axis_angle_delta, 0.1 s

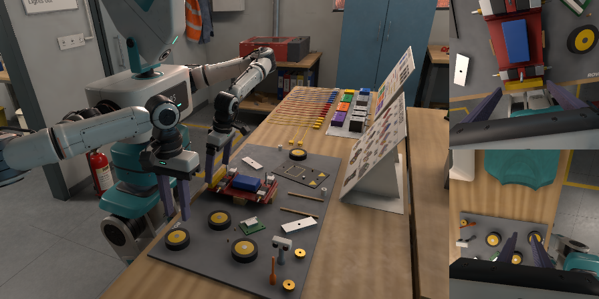R 340 -295 176, 0 0 -100, -100 0 0, 37. L 264 58 80, -19 0 -98, 0 -100 0, 122. Base. Camera 732 -789 658, -41 79 -46, 90 43 -5

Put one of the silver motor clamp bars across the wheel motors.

right position: 0.0 0.0 0.0; rotation: -0.44 -0.90 0.04 0.1
left position: 0.1 0.6 4.6; rotation: 0.00 0.00 1.00 2.0; gripper: 12.6
base: 0.0 0.0 0.0
